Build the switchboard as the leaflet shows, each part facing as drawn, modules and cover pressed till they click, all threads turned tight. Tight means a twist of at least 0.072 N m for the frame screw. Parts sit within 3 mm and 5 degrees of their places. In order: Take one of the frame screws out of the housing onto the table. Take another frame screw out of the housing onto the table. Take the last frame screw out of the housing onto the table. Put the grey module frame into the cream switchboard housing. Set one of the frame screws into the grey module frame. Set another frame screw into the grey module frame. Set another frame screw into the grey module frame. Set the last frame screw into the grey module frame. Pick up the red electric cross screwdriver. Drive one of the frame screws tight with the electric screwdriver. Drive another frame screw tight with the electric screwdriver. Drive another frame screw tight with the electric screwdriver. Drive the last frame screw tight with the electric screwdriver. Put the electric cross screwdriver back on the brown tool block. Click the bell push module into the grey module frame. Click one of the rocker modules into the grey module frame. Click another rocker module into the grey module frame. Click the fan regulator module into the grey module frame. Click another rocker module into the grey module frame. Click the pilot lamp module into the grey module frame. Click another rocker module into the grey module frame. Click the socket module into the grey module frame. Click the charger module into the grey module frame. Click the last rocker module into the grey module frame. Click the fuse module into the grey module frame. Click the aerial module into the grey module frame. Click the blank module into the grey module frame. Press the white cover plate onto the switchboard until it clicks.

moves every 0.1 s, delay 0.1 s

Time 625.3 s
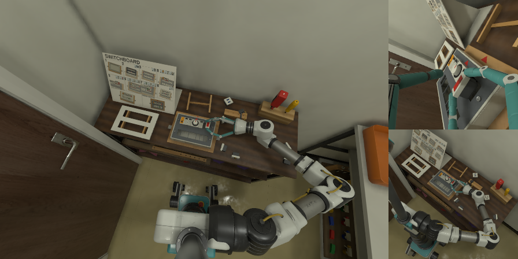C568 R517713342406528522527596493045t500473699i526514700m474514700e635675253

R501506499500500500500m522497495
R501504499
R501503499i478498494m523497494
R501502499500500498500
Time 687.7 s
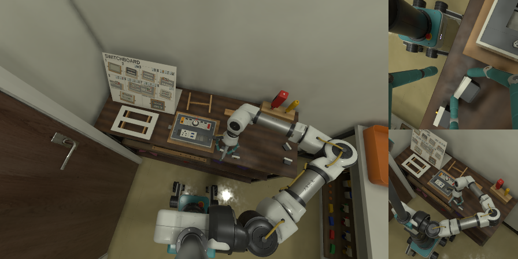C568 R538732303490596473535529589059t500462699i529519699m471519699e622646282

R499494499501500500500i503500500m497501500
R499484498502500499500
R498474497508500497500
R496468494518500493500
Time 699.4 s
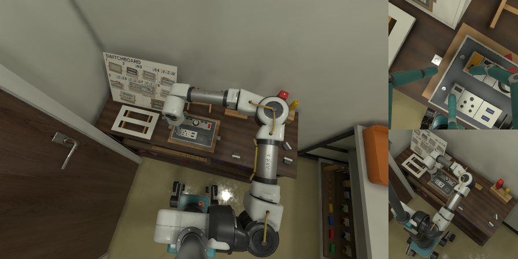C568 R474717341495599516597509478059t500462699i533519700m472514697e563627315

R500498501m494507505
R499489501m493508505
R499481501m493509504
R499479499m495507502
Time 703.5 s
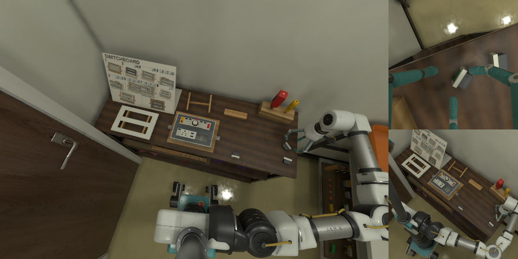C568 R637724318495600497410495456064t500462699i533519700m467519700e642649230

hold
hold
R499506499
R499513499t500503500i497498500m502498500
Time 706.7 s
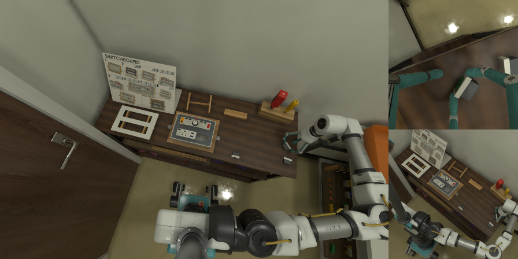C568 R637733318496600498410495456047t500472700i527516700m474516700e642650230

R490473500502491504500i490497498m510497498
R479465500505479510500i490497498
R464463500509468516500i489497498m511497498
R448464501512461519500i489497497m512497497
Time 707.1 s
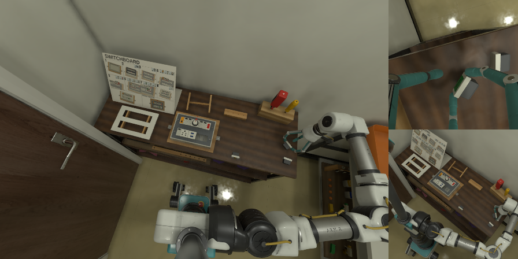C568 R632725319489599500418491444046t500472700i527515700m474515700e642650229

R435468503515460519500i488497497m512497497
R427473503517461518500
R423477503518464517500i487498497m513497497
R422481503519467516500
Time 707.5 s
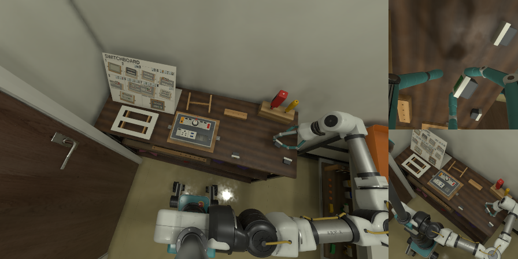C568 R610715320466594506455490412045t500472700i526514700m474514700e642650226

R420485504519469515500i486498497m514497497
R420487504520471514500
R419489504522472513500i485498497
R419491504523474513500i485498496m515497496
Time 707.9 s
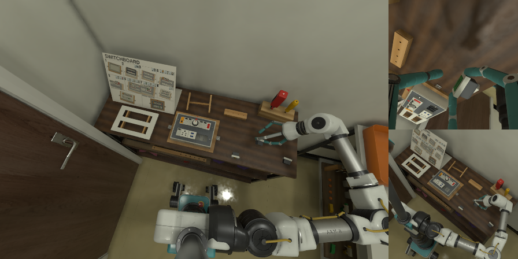C568 R582709322448585510490506401045t500472700i526514700m474514700e642651227

R418493503524475513500i484498496
R418495504525476513500m516497496
R418497504527476512500e499496520
R419499504529477512500i483498496m517498496e497493525
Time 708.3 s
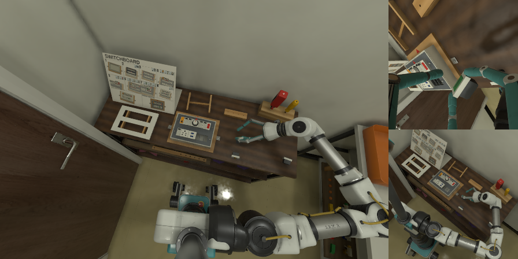C568 R554706323433573514517534407045t500473700i526514700m474513700e642651232

R419500504532478512500
R419503504535478513500i482498496m518498496
R423506504537479512500
R431508503539481512500i481498496
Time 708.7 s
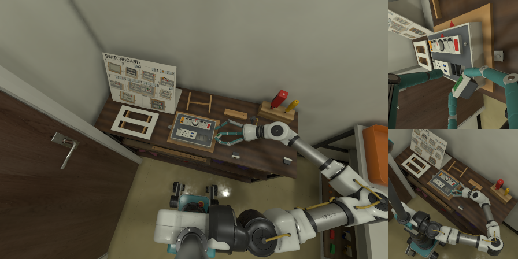C568 R526705325419556518532567434045t500473700i526514700m474513700e641650242

R439510503539483512500m519498496
R452514502538486511500i481498495
R464517501535489510500i480498495m520498496
R479514501525494507500
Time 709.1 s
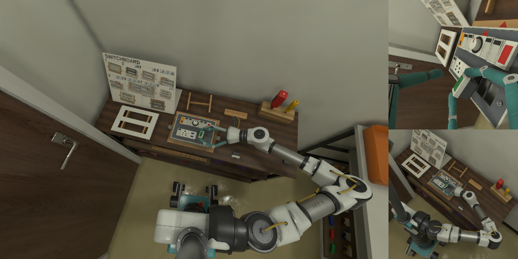C568 R506708326409536520531592476045t500473700i526514700m474514700e638661252

Ri480498495
Ri479498495m521497495
R498499499m522497495
R498499499501500500500i479497495
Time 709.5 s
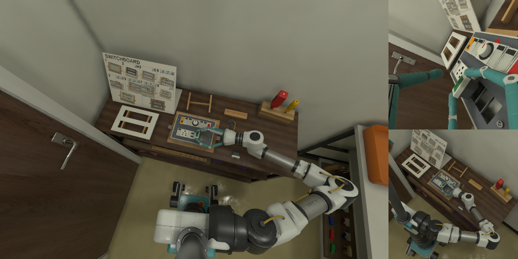C568 R502710326407528522527596493045t500473700i525515700m474514700e636671252

Rm523497495
Ri478497495
Rm523497494
R499500499i477497494m524497494
R500504499i477496494
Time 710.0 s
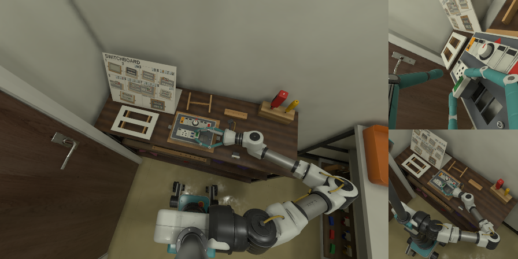C568 R502710326407528522527596493045t500473700i526515700m474514700e636672252

R500507500m525497494
R500508500i476496494
R500508500m525496493
R500506499m526496493
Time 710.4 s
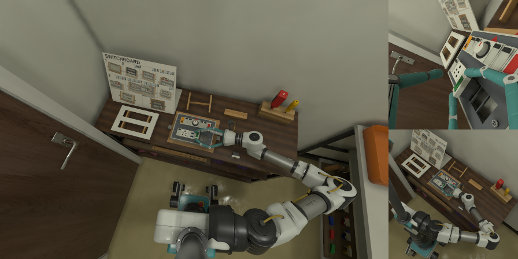C568 R502713326407528522527596493045t500473700i526514700m474515700e636673252

R501505498i475496494
R501504498
R501502499i475495493m527495493
R500501499499500498500i474496493
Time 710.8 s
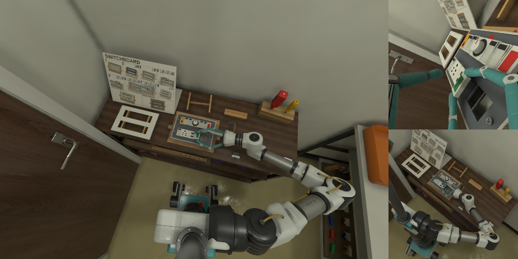C568 R503715326406528522527596493045t500473700i526514700m474514700e636674252

R499500499498500493500m527496492
R496498500496500486500m527497492
R494498500495500481500i473497493m528497492e497460527
R494499501495500479500i472498493e494458531
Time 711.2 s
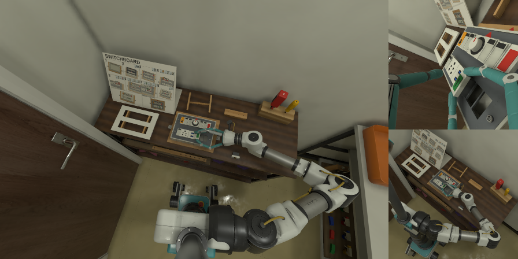C568 R502715326409537521535593491044t500473700i527512700m475513699e636670254

R496501501496500482500i471498493e493465526
R498503501m528498493e495479516
R499504500498500494500t500495500i475502494m523502494
R499504499t500490500i481507494m519507495
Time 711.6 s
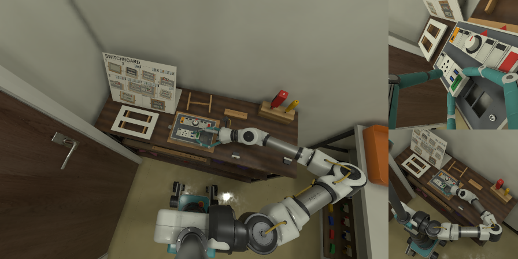C568 R502716327417553520551585488043t500472700i525511699m474510699e634657263

Rt500491500i483509495m517510495
Ri484508495m516509495
Ri486507496m515508496
Ri487507497m514507497
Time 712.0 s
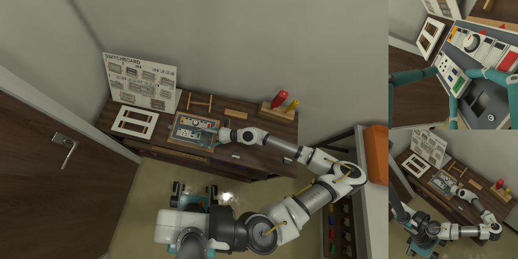C568 R502717327418554520552584487053t500463700i526516698m474516698e633656264

Ri488506498m513507498
Ri489506499m512507499
Ri491506499m510507499
Ri492506499m509506499
R499500499i493505499m508506499
Ri494505500m507505500
R499499499i496505500m506505500
Ri497504500m505504500
Ri498504500m504503500
Ri499503500m503502500
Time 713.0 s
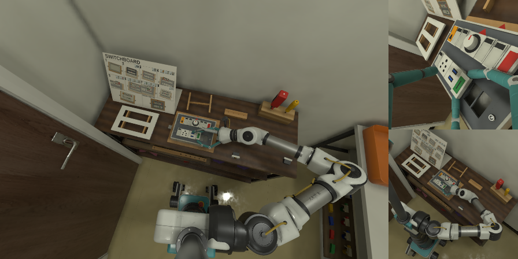C568 R502717327418554520553584487059t500463700i527521699m472522699e633656264

Ri500502501m502501500
Ri501502501m501500500
R499499499i502502501m500499500
R498491499499500499500i503501500m499499500
R497481498498499497500i504501500m498499500
R492476496494498487500i504500500m498499500e489466521
R488479493490497476500i503498500m497498500e475451540
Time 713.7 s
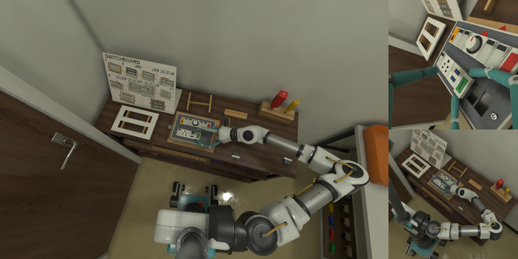C568 R502714326419556519554583486061t500463700i531522700m471521699e633654265

R484484493486497466500i502498500m497498500e458440558
R482490492483497457500e436443573
R479493491481497451500i500499500e414455583
R480499491482497453500e407470577
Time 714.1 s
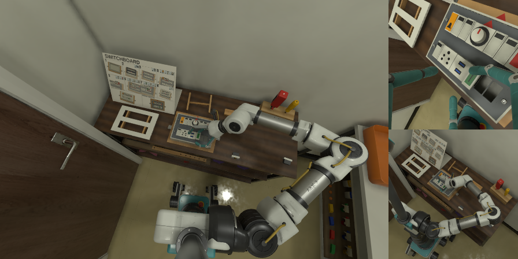C568 R498711322447584504582553478063t500462700i533519700m468519699e620636282

R482506493485497461500e413478560
R489513494490498475500e442491536
R495516496e470501518
R500517498e491508507
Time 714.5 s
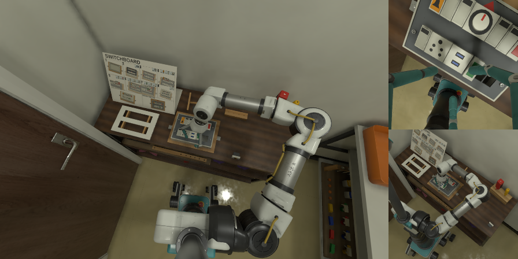C568 R498714319486598488596511476063t500462700i533519700m468519699e594627303

R501517498
R500516498499500500500i504504502
Ri507506504
R499503498i507508504
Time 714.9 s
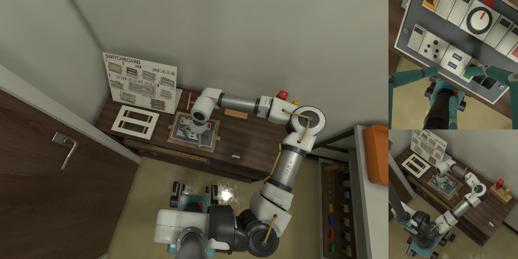C568 R497718320488599488597509475059t500462700i529514696m468519699e590628306

R499494497i508508505
R499484497i509509505
R499477498i508509504
R499479498i502503501
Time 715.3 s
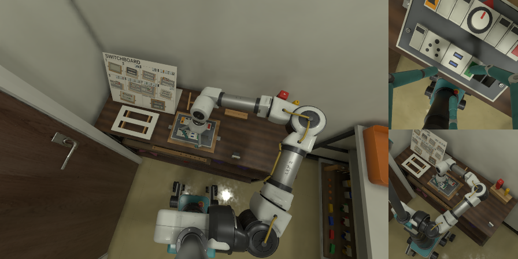C568 R498715319488599487597508476066t500462700i536522701m468519699e590627305

Ri497497498
Ri496496498
hold
Ri499499499
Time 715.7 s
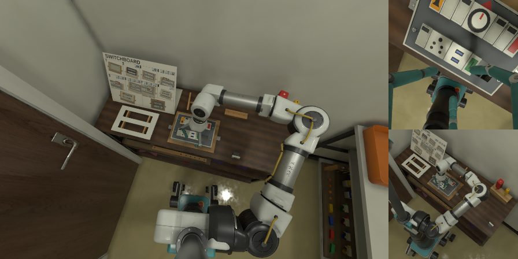C568 R497711319488598487597509475064t500462700i534520700m468519699e591625304

hold
R500496498501498500500
R504489497501495500500
R513486493503487500500
R526489487506475500500e526498484
R541497480508464500500e539502476
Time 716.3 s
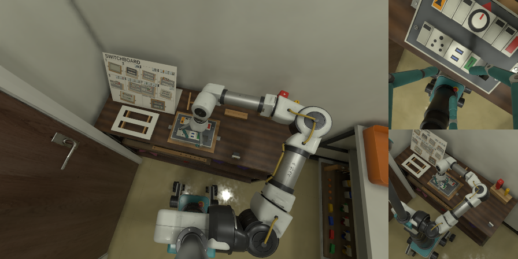C568 R498709318488598487597509479063t500462700i533519699m468519699e592624303

R554504474509457500500e549508468
R562509471509453499500e555513461
R567513469508452499500e559518453
R567516468508452498500e558520447
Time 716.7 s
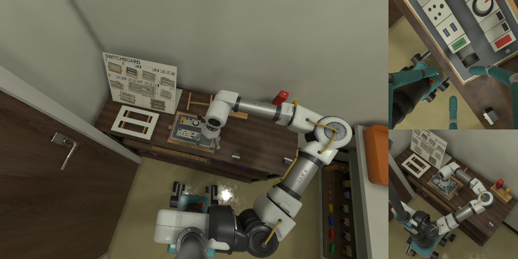C568 R516709311492599493596510527063t500462700i533519699m468519699e607626293

R568518468507452496500e556523442
R565519469507451495500e550523439
R562521471506450494500e546526436
R552523475505454494500e536523442
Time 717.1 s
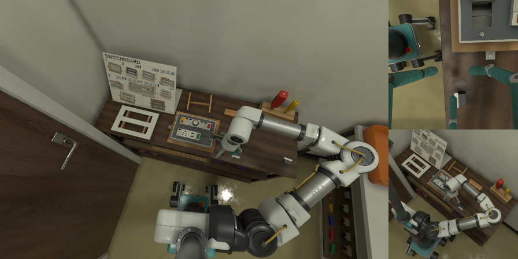C568 R539715302496600500566503575063t500462700i533519699m468519699e625633275

R538523482504464495500
R522519488502476496500
hold
R502504498500495498500
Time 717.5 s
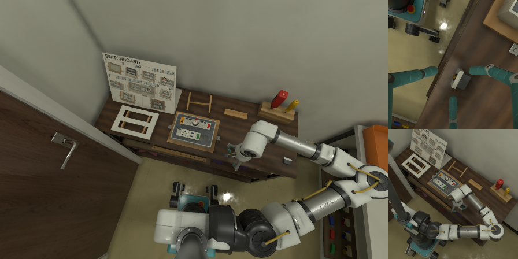C568 R554723296500600505526495596063t500462700i533519699m468519699e635640259

R499500499
hold
R499499499500500500500
hold
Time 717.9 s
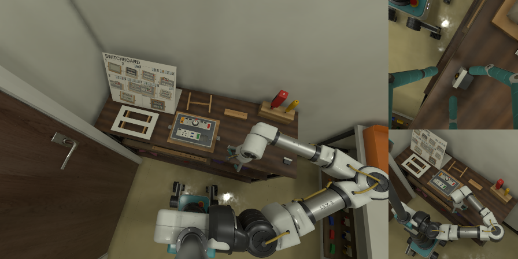C568 R555724295501600505522495597063t500462700i533519699m468519699e635640259

hold
R499507499
R499514499t500503500i498499500m502499500
R499521499i497498500m504498500
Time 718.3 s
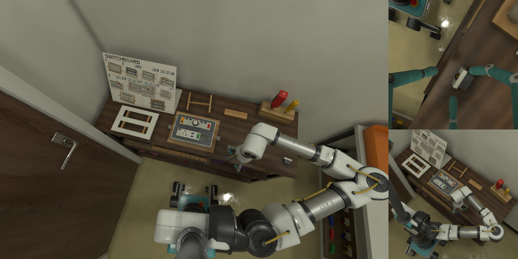C568 R555725295501600505522495597063t500463700i533519699m468519699e635640259

R499521500500499500500t500509498i490494498m511494498
R498517499t500502500i499499500m501499500
R499511499t500498501m497502501
Rt500496501
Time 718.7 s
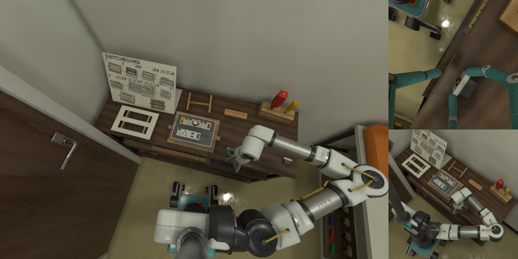C568 R555732295501600505521495598052t500468699i529516699m472515699e635643260

Rt500498500
hold
Rt500503500i498499501m503498500
Rt500505500i496498501m505497500
Rt500505500i496498500
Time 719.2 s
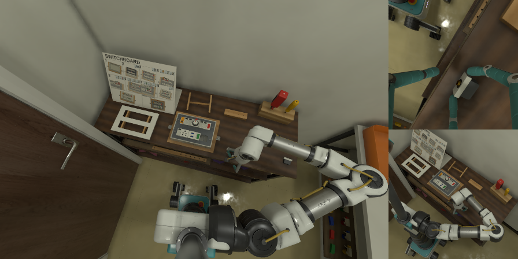C568 R555733295501600505521495598056t500466700i530517699m470517700e635644260

Rt500504500i495497500m504498500
Rt500504499i493496498m506497498
Rt500508497i486493496m514493496
Rt500513496i479490493m521489493
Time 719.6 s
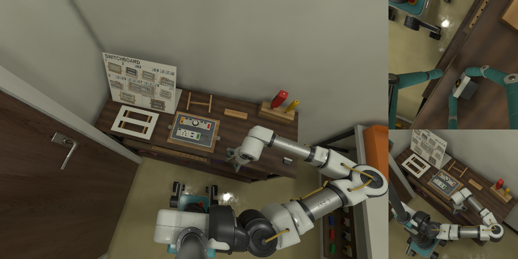C568 R555733295501600505521495598047t500472699i527514700m473515700e635644260

Rt500511497i479491494m521490494
Rt500505499i481494495m520493495
Rt500489504i497505501m502506501
Ri497506501
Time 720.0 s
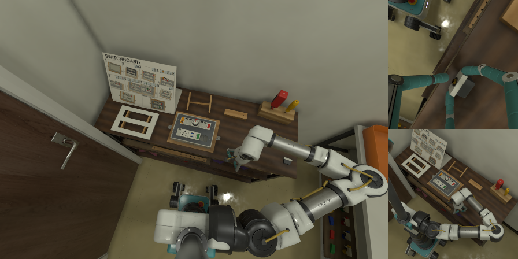C568 R555733295501600505521495598033t500485695i526508698m474507698e635644260

Rt500491503i496507501m502508501
Ri495504500m505505500
Ri494502500
Rm506501499
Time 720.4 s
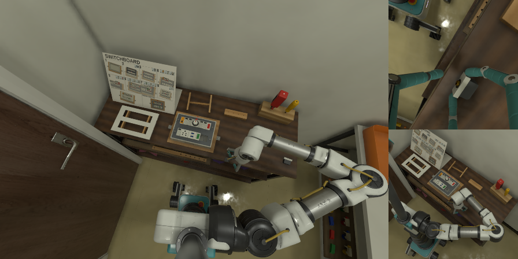C568 R555733295501600505521495598047t500473700i527516700m473516700e635644260

Ri493499499m507500499
Rm508499499
R498494499500501500500i492498499m508498499
R498485500500501501500i492497498m509498498
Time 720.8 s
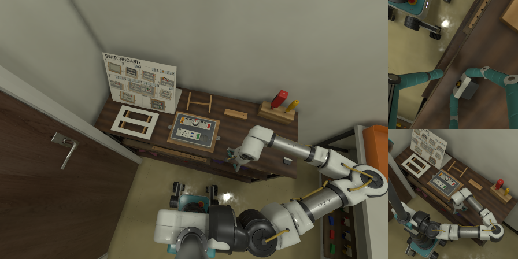C568 R555733295501600505521495598048t500473700i527517701m473517701e635644260

R495473502501507506500i491497498m509497498
R491461506502518516500m510497498
R481454512501530527500i490497498m510496498
R469453521499540536500i490497497m511496497
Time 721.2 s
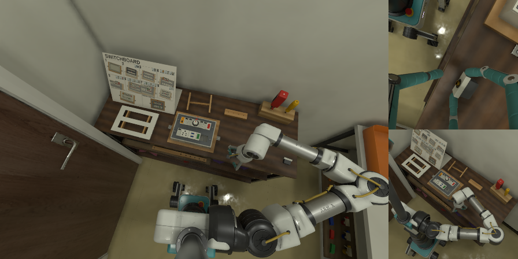C568 R553724296491599506533497594046t500473700i527515700m473516700e637643255

R457458530494544542500i489497497e509510464
R448466536489544545500m512497497
R443476539484542547500i488498497
R440485540479539548500m512498497
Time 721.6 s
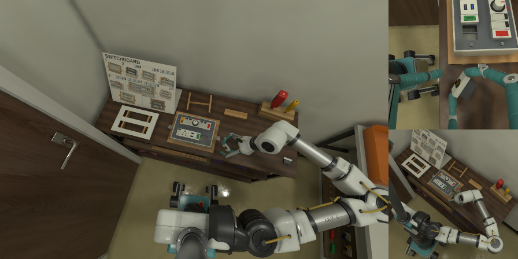C568 R535710307451586513569529567045t500473700i526514700m474514700e640646243

R443495538476535548500i487497497m513498497
R451503533474529545500
R460510528474525542500i486498497m514498497
R470516521475520538500
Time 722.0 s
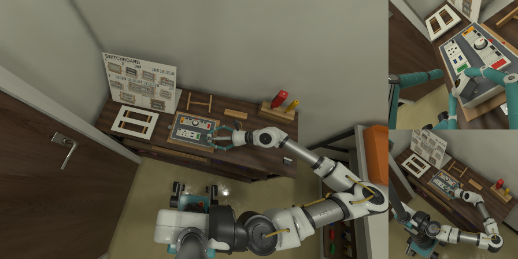C568 R515705319418555518558578524045t500473700i526514700m474514700e640653247

R479522515478515532500i485498497
R488519508485510522500m515498497
Ri484498497
Rm516498497
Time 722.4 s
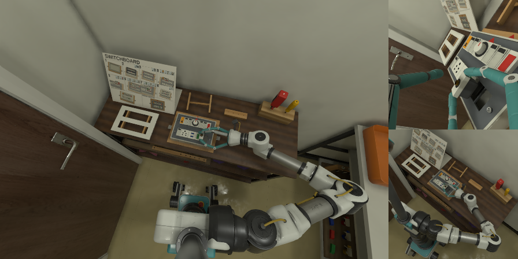C568 R508710325407530522530595495045t500473700i526514700m474514700e638666248

Ri483497497
R498499498500500501500m517498497
Ri482497496
hold
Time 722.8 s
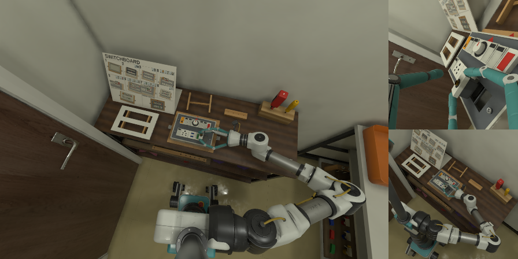C568 R507710325407528522527596494045t500473700i526514700m474514700e638668248

Rm518497496
R499501499i481498496m519497496
R499504499
R499507499i481497495m520497495
R499509499i480497495
